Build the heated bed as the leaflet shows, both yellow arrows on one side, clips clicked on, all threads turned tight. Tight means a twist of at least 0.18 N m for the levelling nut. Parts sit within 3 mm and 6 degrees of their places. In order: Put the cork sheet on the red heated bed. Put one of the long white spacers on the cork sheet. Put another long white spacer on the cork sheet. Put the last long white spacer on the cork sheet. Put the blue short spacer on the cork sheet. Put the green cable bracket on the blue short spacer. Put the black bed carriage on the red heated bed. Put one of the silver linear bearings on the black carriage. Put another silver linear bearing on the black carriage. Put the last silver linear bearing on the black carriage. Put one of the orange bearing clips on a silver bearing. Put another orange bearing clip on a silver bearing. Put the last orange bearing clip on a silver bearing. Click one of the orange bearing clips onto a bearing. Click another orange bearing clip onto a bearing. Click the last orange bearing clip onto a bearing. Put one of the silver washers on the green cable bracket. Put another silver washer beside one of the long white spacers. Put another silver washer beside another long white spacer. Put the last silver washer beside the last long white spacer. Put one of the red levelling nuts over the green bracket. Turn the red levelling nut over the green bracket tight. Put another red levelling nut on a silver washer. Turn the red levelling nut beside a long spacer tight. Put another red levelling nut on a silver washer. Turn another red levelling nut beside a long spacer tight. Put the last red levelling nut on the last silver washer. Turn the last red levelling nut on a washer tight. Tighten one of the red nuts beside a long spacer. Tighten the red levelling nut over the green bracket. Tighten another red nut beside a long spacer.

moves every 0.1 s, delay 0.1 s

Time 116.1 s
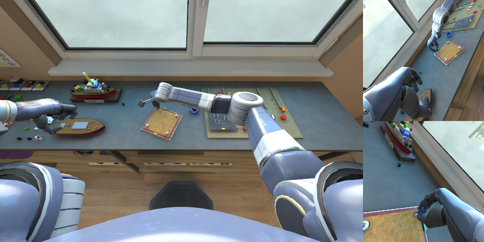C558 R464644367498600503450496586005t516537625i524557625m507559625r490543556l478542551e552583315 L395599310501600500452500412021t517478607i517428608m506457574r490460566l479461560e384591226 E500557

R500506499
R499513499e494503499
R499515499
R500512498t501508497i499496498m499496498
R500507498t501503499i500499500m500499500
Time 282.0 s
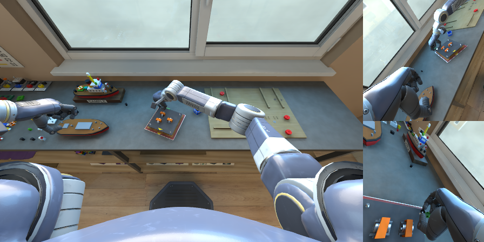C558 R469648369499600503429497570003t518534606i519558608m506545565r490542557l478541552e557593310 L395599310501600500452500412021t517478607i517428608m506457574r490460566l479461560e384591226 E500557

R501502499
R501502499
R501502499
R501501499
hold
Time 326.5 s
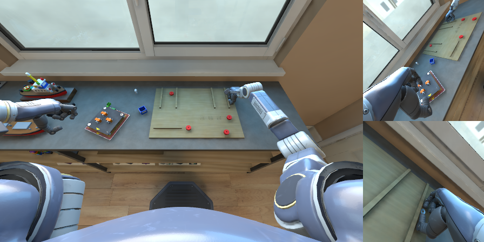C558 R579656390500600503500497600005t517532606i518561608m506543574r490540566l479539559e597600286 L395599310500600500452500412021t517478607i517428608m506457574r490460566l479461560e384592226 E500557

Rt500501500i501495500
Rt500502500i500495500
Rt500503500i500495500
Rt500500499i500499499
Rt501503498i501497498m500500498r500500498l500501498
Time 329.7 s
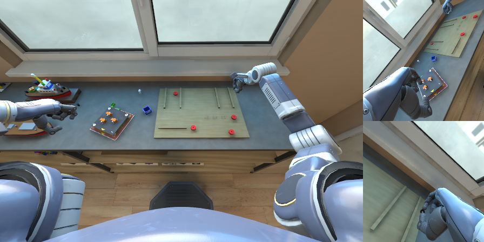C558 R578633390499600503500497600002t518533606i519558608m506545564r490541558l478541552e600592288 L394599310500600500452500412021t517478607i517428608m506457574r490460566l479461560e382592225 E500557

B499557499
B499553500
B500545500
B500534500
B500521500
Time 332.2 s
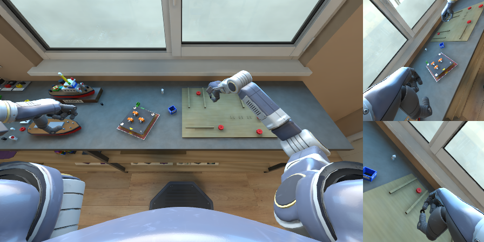C558 R537632371499600502466498594002t518533606i519558608m506545564r490541558l478541552e597598288 L395599310500600500452500412021t517478607i517428608m506457574r490460566l479461560e384592226 E500557

R454500477500491501500e487503510
R454500478500491501500e485502512
R454499478500490500500e483501513
R454499477500490500500e481500514
R454499477500490500500e480499515
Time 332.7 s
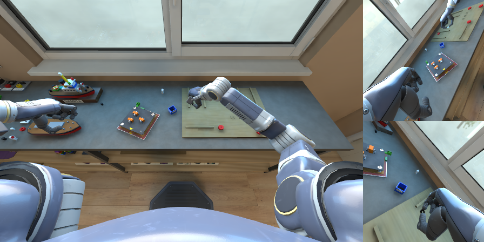C558 R511632359499600502450498586002t518533606i519558608m506545564r490541558l478541552e589599294 L395599310500600500452500412021t517478607i517428608m506457574r490460566l479461560e384592226 E500557

R454500478500490501500e478499515
R454499478500490501500
R454499478500490500500
R455499478500490500500
R455499477500491501500e471495515
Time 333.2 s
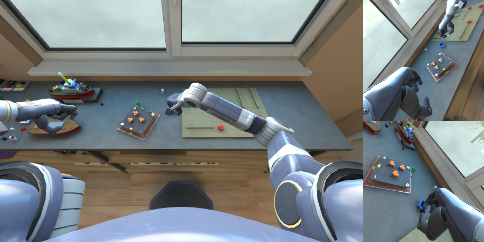C558 R485632347499600502434498575002t518533606i519558608m506545564r490541558l478541552e575599303 L395599310500600500452500412021t517478607i517428608m506457574r490460566l479461560e384592226 E500557

R455499477500491501500
R454499478500490500500
R454499478500490500500
R455501477500490501500e465493508
R457505478500490501500
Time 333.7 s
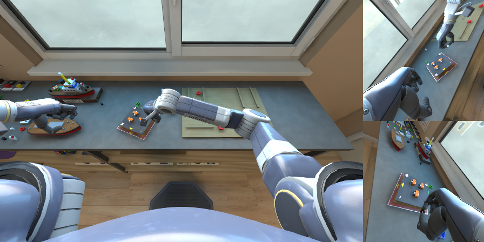C558 R462632336499600501423499563002t518533606i519558608m506545564r490541558l478541552e560596308 L395599310500600500452500412021t517478607i517428608m506457574r490460566l479461560e384591226 E500557

R468515484500490501500
R480524490500491501500
R492525495501494500500
R499519497
R502509499
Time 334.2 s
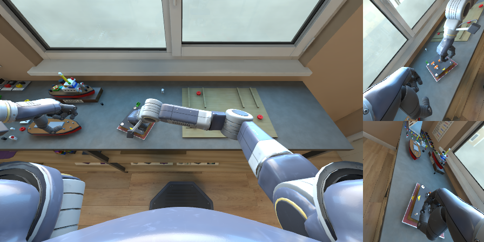C558 R447642329499600501413498550002t518533606i519558608m506545564r490541558l478541552e549597307 L395599310501600500452500412021t517478607i517428608m506457574r490460566l479461560e384592226 E500557

hold
R501500499
hold
hold
hold
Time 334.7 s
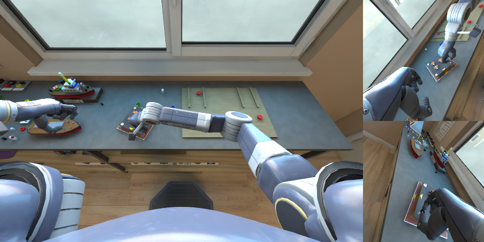C558 R447644328499600501413498550002t518533606i519558608m506545564r490541558l478541552e549598307 L395599310501600500452500412021t517478607i517428608m506457574r490460566l479461560e384592226 E500557

R500502500500500501500
R499505501
R499506501501500501500
R500506501
R500505500
R501503499
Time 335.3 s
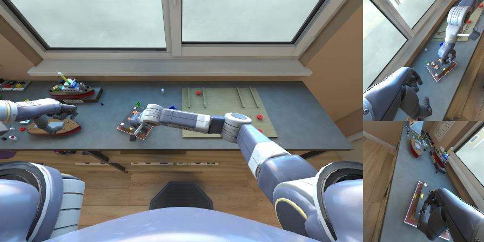C558 R446647329497600502413497550002t518533606i519558608m506545564r490541558l478541552e549599306 L395599310501600500452500412021t517478607i517428608m506457574r490460566l479461560e384592226 E500557

R501503499
R501503499e500498501
R501503499
R501502500
hold
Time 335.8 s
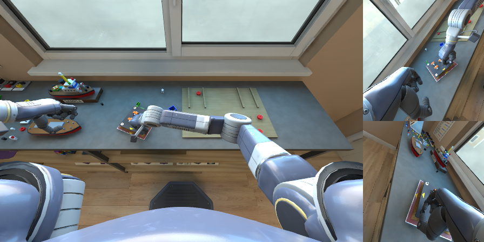C558 R446649329497600502413497550002t518533606i519558608m506545564r490541558l478541552e549600306 L395599310501600500452500412021t517478607i517428608m506457574r490460566l479461560e384592226 E500557

hold
hold
R501501499
R501502499t500502499r500501500
R501502499t500501500i500498499r500501500
Rt500499500i500501500r500499500
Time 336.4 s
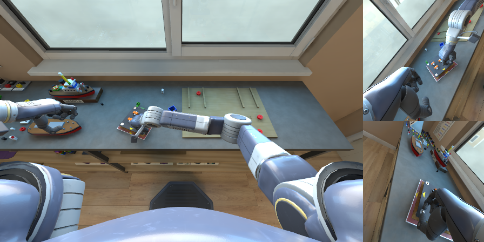C558 R446650329497600502413497550003t518533607i519557608m506545564r490542558l478541552e549600306 L395599310501600500452500412021t517478607i517428608m506457574r490460566l479461560e384592226 E500557

Rt500498500i500503500r500499500
Rt500496500i500504500
Rt500497500i499506500m500499504r500500502l500499502
Rm500500506r500499504l500499504
Rm500500506l500499503
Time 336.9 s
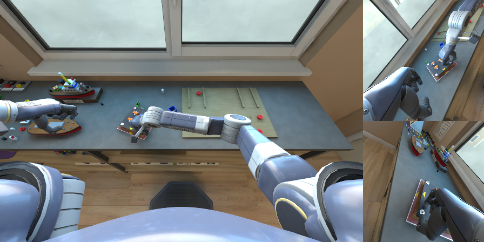C558 R446650329497600502413497550008t518530607i518563608m506544566r490541559l478540553e549600306 L395599310501600500452500412021t517478607i517428608m506457574r490460566l479461560e384592226 E500557

Rm500500506
Rr500500502l500500502
Rr500500502l500500503
Rm500500502r500500502l500500502
Rm500500501r500500502l501500502
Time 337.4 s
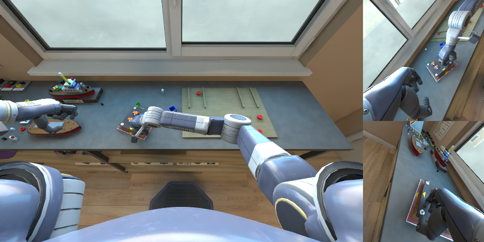C558 R446650329497600502413497550009t518529607i518564608m506544574r490540564l478540558e549600306 L395599310501600500452500412021t517478607i517428608m506457574r490460566l479461560e384592226 E500557

R501498499r500500502
R501491499r500500502
R501481499l500499501
R501472500
R501466500
R501468499501500500500e499485509
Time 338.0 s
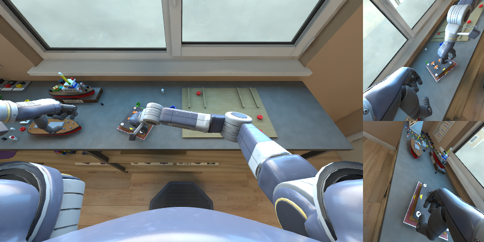C558 R446641330497600502413497550009t518529607i518564608m506544574r490540566l478539560e549596308 L395599310501600500452500412021t517478607i517428608m506457574r490460566l479461560e384592226 E500557

R501475499
R501486499
R501495499
hold
R501499499
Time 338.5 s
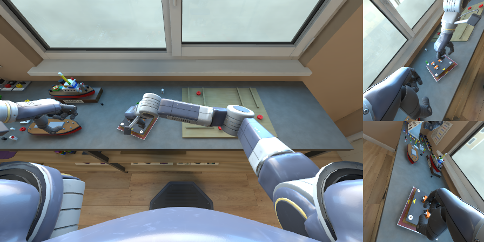C558 R446632329497600503413496550009t518529607i518564608m506544574r490540566l478539560e549593310 L395599310501600500452500412021t517478607i517428608m506457574r490460566l479461560e384592226 E500557

hold
Rt500498504i499504505m500500504
Rt500487514i498517515m499501521
Rt502471517i500530516m498522542
Rt499466512i507535509m500555545
Rt498471503i505520502m499555529
Rt496485499i506511499m502542509
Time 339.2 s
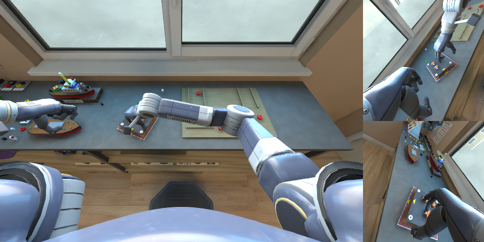C558 R446632329497600503413496550086t517494624i521603625m505588626r490540566l478539560e549593310 L395599310501600500452500412021t517478607i517428608m506457574r490460566l479461560e384592226 E500557

Rt498494499m501518500
hold
Rt500499500
R503499499500499500500t500508501i500493501m500497499
R513499500500493500500t500511501i500484501m500488499
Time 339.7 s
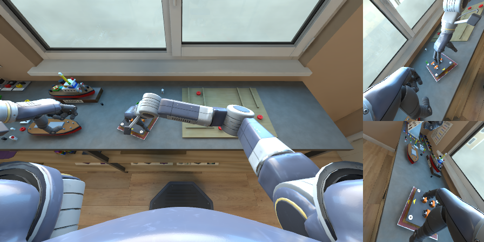C558 R447632329497600503413496549096t515489623i524604625m506605625r490540566l478539560e549593310 L395600310501600500452500412021t517478607i517428608m506457574r490460566l479461560e384592226 E500557

R527500501500486500500t500514501m500488500
R541500502499483500500i500488500m500487501
R550500503499483500500i500488500m500487500e545503493
R555499503500483500500i500487500m501488500e546501490
R556499503500483499500t500502498i500489500m501488500e543501487
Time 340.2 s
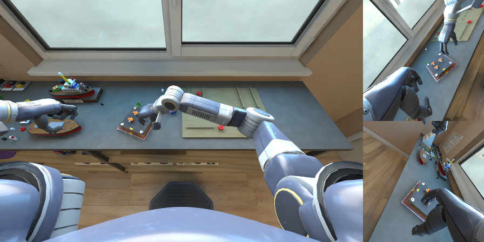C558 R468633331497600502402496522064t515504625i524581625m506585625r490540566l478539560e570595307 L395599310501600500452500412021t517478607i517428608m506457574r490460566l479461560e384592226 E500557

R555500503499483499500t500509499i500495500m500490500e539502485
R555500503499483499500t500511500i500497500m500495500e535501484
R555500503500482499500t500512500m500497500e531500484
R556500503500482499500t500502500i500497500m500498500e527499484
R556500503499483499500t500504499i500496499m500495499r500501498l501501498e524497486
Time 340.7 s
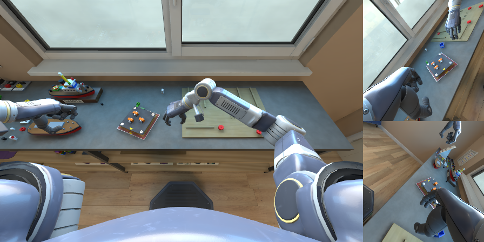C558 R498633333497600501401498490044t515516624i524574625m506575625r490540566l478539560e589596298 L395599310501600500452500412021t517478607i517428608m506457574r490460566l479461560e384592226 E500557

R556500503499483499500t500499500i500499500m500499500r500500501l501500500e521495488
R556500503499483499500t500505500i500499500m500498500r500500499l501500499e519494489
R556500503500483499500t500503500i500502500m500502500r500500501l500500501e517492491
R556500503500483499500i499500500m500499500e515490494
R556500503500483499500i500502500m500502500e513489496
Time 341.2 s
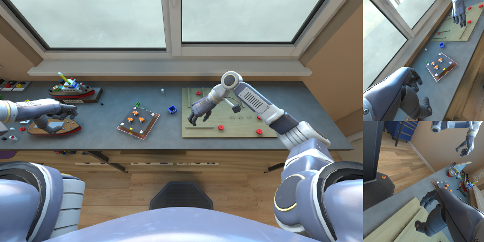C558 R528633335498600500409498459039t515519624i524573625m506573625r490540566l479539559e599592291 L395599310501600500452500412021t517478607i517428608m506457574r490460566l479461560e384592226 E500557

R556500504500483499500e511488497
R554502503500483498500e508488500
R545511502500482498500e504491502
R534521501500483499500
R519523501500489499500
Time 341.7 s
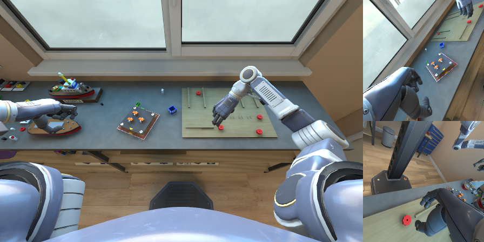C558 R551636337499600500425499434040t515519624i524574625m506575625r490540566l479539560e603588290 L395599310500600500452500412021t517478607i517428608m506457574r490460566l479461560e383592226 E500557

R506519500500495499500
R500510499500498499500
R500503499
hold
hold
R500509499
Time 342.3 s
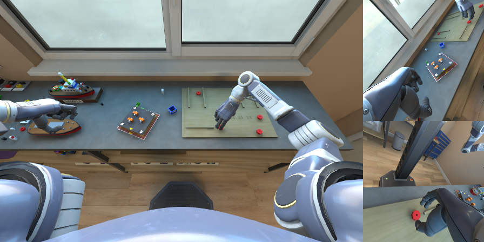C558 R555643337499600500430499429040t515519624i524574625m506575625r490540566l479539560e602590290 L395599310500600500452500412021t517478607i517428608m506457574r490460566l479461560e384592226 E500557

R500518499
R501519499
R501515500
R500508499
hold
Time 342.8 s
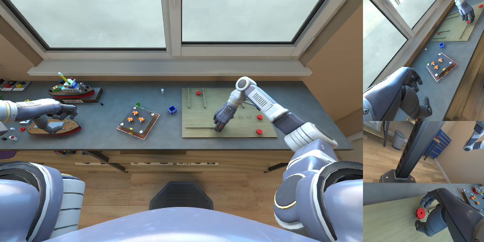C558 R555651337499600500430499429040t515519624i524574625m506575625r490540566l479539560e600593290 L395599310500600500452500412021t517478607i517428608m506457574r490460566l479461560e384592226 E500557

hold
Rt500503500i500496500m500496500
Rt500504500m500495500
Ri500496500m500495500
Rt499503500i500496500m500495500
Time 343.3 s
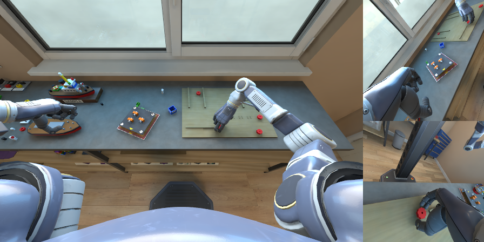C558 R555651337499600500430499429034t516522624i524571625m506571625r490540566l479539560e600593290 L395599310500600500452500412021t517478607i517428608m506457574r490460566l479461560e384592226 E500557

Rt499503500i500496500m500495500
Rt500503500i500496500m500495500
Rt500503500i500496500m500495500
Rt500501500i500496500m500499500
Rt500499500i500496500m500501500
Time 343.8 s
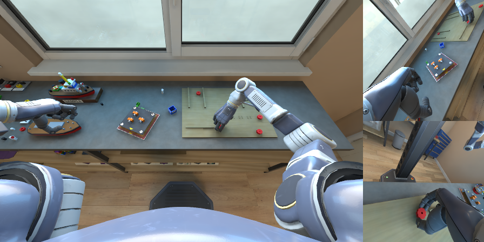C558 R555651337499600500430499429025t515525624i524565625m506565626r490540566l479539560e600593290 L395599310500600500452500412021t517478607i517428608m506457574r490460566l479461560e384592226 E500557

Rt500501500i499500500m500498499
Rt501507499i499499499m500496499r500500499l500500499
Rt501510498i499498499m500495498r500500497l500500497
Rt500506499i500499499m500497499
Rt500506499i500498500r500500497
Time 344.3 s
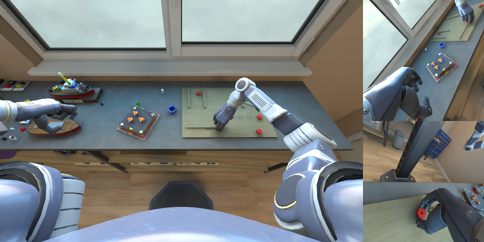C558 R555651337500600500430500429024t515526624i523565625m507564625r490540564l478539558e600593290 L395599310500600500452500412021t517478607i517428608m506457574r490460566l479461560e384592226 E500557

Rt500507499i500497500m500496499r500500497l501501498
Rl501501498
Rt500508498i500496499m499495498r500500497l501501498
R501499499l500500498
R501491499r500501497l500500498e503493502
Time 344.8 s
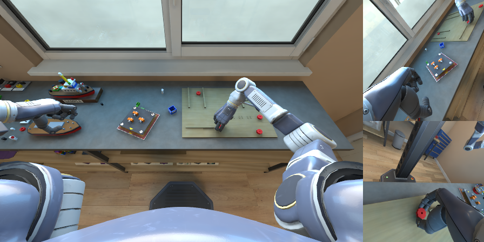C558 R555651337499600500430499429023t515526624i524564625m506564625r490540560l479540555e600593290 L395599310500600500452500412021t517478607i517428608m506457574r490460566l479461560e384592226 E500557

R500480500
R500470500l500501498
R501464499r500501498
R501466498t500508498e506486503
R500473499t500509498m500495499l500501499e506483504
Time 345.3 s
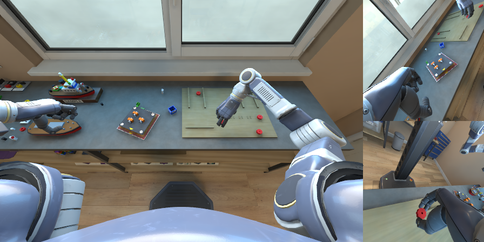C558 R555636337500600500430500429023t515526624i524564625m506564625r490542557l478541552e603587291 L395599310500600500452500412021t517478607i517428608m506457574r490460566l479461560e384592226 E500557

R500485499i499496499r499501499e504488503
R500495499m500494498
Rt500510498
Rr500501500
hold
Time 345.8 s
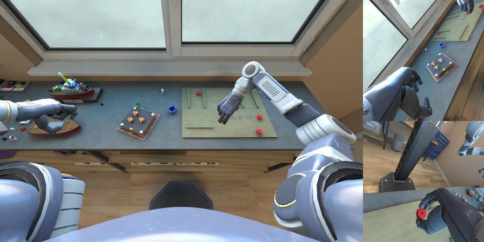C558 R555632337500600500430500429023t515526624i524564625m506564625r490543556l478542551e604583292 L395599310501600500452500412021t517478607i517428608m506457574r490460566l479461560e384592226 E500557

B501504500
Rt499510498 B502512500
B503521500
B504529501
R496499499500500499500 B505537501
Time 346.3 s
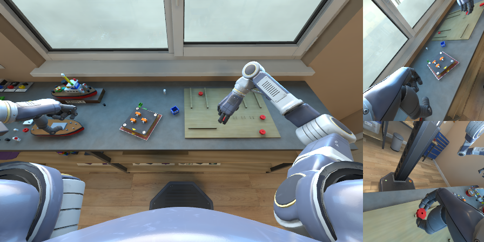C558 R554632337499600500430499429023t514526624i524564625m506564625r490543556l478542551e603584292 L394599310500600500452500412021t517478607i517428608m506457574r490460566l479461560e382592226 E500557

R498499499 B505544501
B506550500
B507555500
B508559501
B509563501
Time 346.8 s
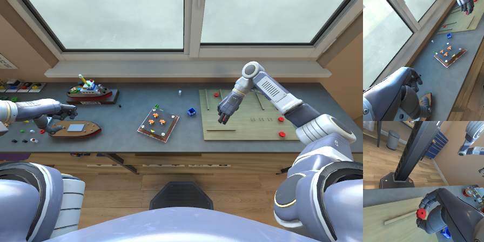C558 R555632337500600500430500429023t514526624i524564625m506564625r490543556l478542551e607583291 L394599310500600500452500412021t517478607i517428608m506457574r490460566l479461560e386592226 E500557

B509565501
B509567501
B509567501
B509566501
B509564501
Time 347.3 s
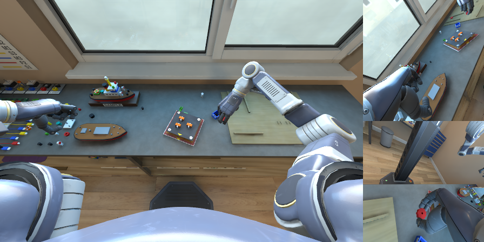C558 R555632337500600500430500429023t514526624i524564625m506564625r490543556l478542551e605583292 L395599310501600500452500412021t517478607i517428608m506457574r490460566l479461560e384592226 E500557

B509562501
B508558501
B507553501
B506547500
B505540500
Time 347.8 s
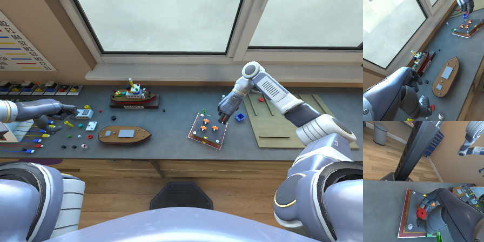C558 R555632337500600500430500429023t514526624i524564625m506564625r490543556l478542551e608583291 L395600310501600500452500412021t517478607i517428608m506457574r490460566l479461560e387592225 E500557

B504533500
B503525501
B503517500
B502508500
hold
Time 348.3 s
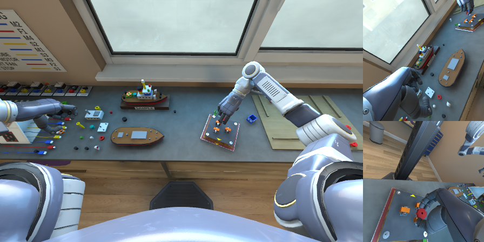C558 R555632337500600500430500429023t514526624i524564625m506564625r490543556l478542551e606583291 L395600310501600500452500412021t517478607i517428608m506457574r490460566l479461560e385592226 E500557

hold
hold
hold
hold
hold
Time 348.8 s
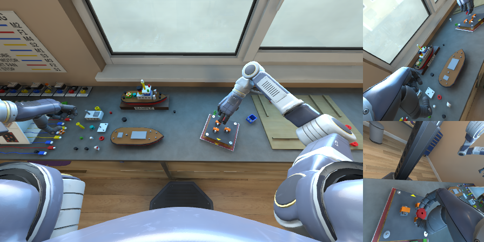C558 R555632337500600500430500429023t514526624i524564625m506564625r490543556l478542551e604583292 L395599310500600500452500412021t517478607i517428608m506457574r490460566l479461560e384592226 E500557

hold
hold
R497499506500499500500
R492499515500498500500
R487500524500498500500
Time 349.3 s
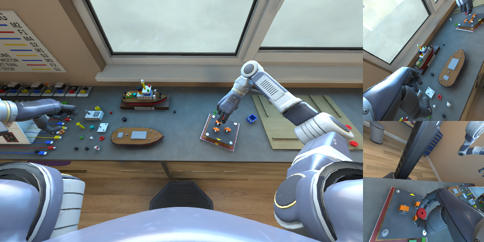C558 R553632339500600500430500428023t514526624i524564625m506564625r490543556l478542551e603583293 L395599310500600500452500412021t517478607i517428608m506457574r490460566l479461560e383592226 E500557

R484501529501498500500
R485505526501497500500
R489509520t501511498i499495499m500493498
R495511511501499500500
R499510503501499500500
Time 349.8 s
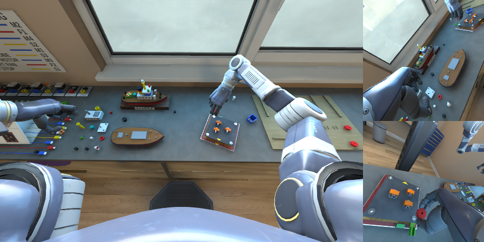C558 R547636353500600500433500425023t514526624i523563625m506564626r490543556l478542551e589580305 L395599310501600500452500412021t517478607i517428608m506457574r490460566l479461560e384592225 E500557

R501507499
hold
hold
hold
R500504499
R500508499e498500501
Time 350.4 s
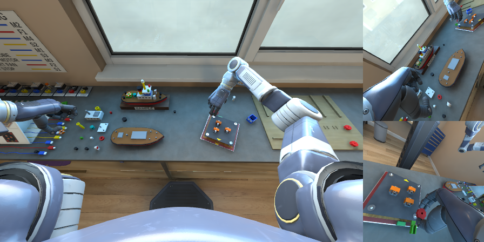C558 R547638353500600500434500425022t515526625i523563625m506563626r490543556l478542551e588581305 L395599310501600500452500412021t517478607i517428608m506457574r490460566l479461560e384592226 E500557

R500509499
R500508499
R500507499
R501504499
R501503499
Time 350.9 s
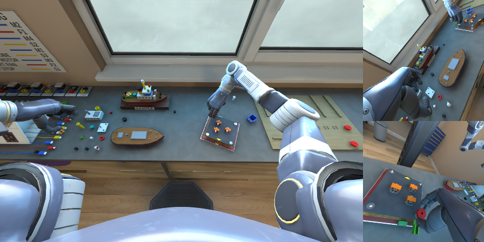C558 R546642353500600500434500425022t515526625i523563625m506563626r490543556l478542551e588582306 L395599310501600500452500412021t517478607i517428608m506457574r490460566l479461560e384592226 E500557

R500503499
R500503499
R500502499
R501501499
hold
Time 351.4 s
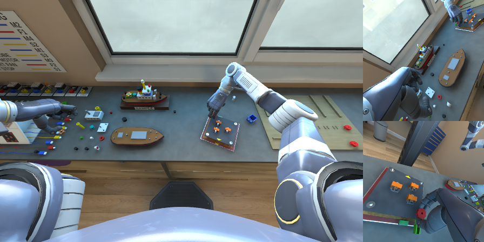C558 R546644353500600500434500425023t515526625i523563625m506563626r490543556l478542551e587583306 L395599310500600500452500412021t517478607i517428608m506457574r490460566l479461560e384592226 E500557

hold
Rt500509498i499497499m500495498
R500500499t500503499i500499499m500498499
Rt500499500i500501500m500501500
Rt500498500i500502500m500502500
Rt500497500i500503500m500503500
Rt500496500i500504500m500504500
Ri500506500m500506500r500498503l501498503
Ri500504500r500499503l500499503
Rr500498506l500499504
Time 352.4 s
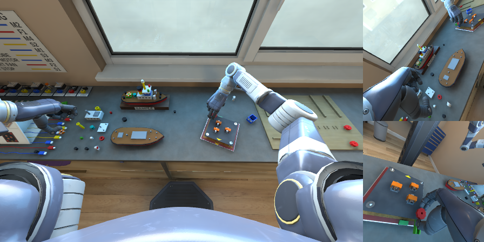C558 R546644353500600500434500425032t515521624i523569625m506569626r490543557l478542552e587583306 L395599310501600500452500412021t517478607i517428608m506457574r490460566l479461560e384592226 E500557

Rl500499502
Rl501498504
R502498500500498500500r500500502
R502497500500497500500t500505500i500496500m500495500r500500504l501499504
R501498500500499500500t500506500m500494500
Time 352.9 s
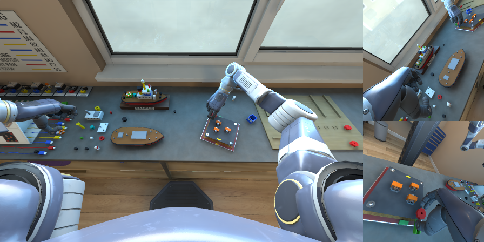C558 R546644353500600500435500424036t515520625i523571625m506572626r490541563l479539558e586582306 L395599310501600500452500412021t517478607i517428608m506457574r490460566l479461560e384592226 E500557

R501499500500501500500t500506500i500495500
R501499499500502500500t500502500i500499500m500498499
R501499499500506500500t501505499i500498500m500497499r500500499l500501499
R501500499500525500500t501509498i500496499m500495498r500500497l501500497
R501500499500545500500t501511497i499495499m500494498e534517468
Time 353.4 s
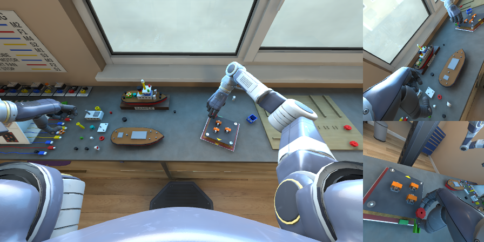C558 R546644353501600500429500430025t515527624i524567625m506566625r490541566l479539559e590585303 L395599310501600500452500412021t517478607i517428608m506457574r490460566l479461560e384592226 E500557

R502499499501554500500r500500497l501500497
R501499498501555501500t501510498i499494499m500493498r500500497l501500497e534521454
R501499499500555501500i499493498
R501500499500555500500r500500497l500500498
R501500499500553500500t502509498l500500498e508524460
